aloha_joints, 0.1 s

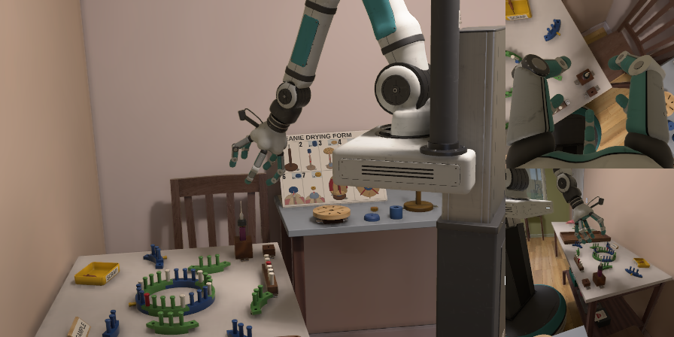R joints 9 13 144 1 -13 130, 506 -74 950, 56 -10 -82, -66 -65 -38, 98, tips 0 -57 147, 54 -18 146, 33 46 147, -34 46 147, -54 -18 147. Torso joints 714. Base. Camera -321 1466 1339, 46 -86 -22, -88 -46 -5
[0.164, 0.232, 2.521, 0.026, -0.221, 2.274, 0.62, 0.000, -0.057, 0.147, 0.054, -0.018, 0.146, 0.033, 0.046, 0.147, -0.034, 0.046, 0.147, -0.054, -0.018, 0.147, 0.714, 0.000, 0.000, 0.000]

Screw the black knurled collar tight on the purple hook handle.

done
